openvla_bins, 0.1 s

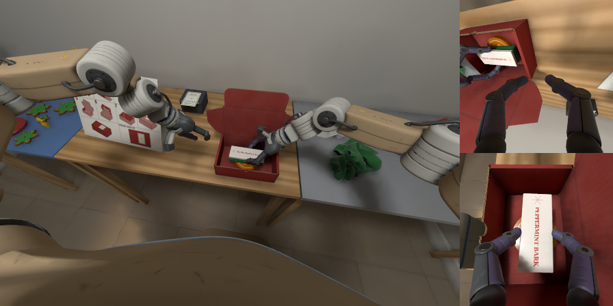R 81 2 615, -60 34 72, 21 -80 56, 49, tips 0 -33 145, 0 33 146. L -106 -54 544, 36 27 89, -92 -7 39, 29, tips 0 23 146, 0 -22 146. Base. Head 10 55. Camera 1371, 0 -57 -82

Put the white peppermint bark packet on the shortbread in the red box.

128 129 130 128 128 128 71 128 128 128 128 128 128 128 128 128 128 128 128 59 128 128 128 128 128 128 128 128 128 128 128
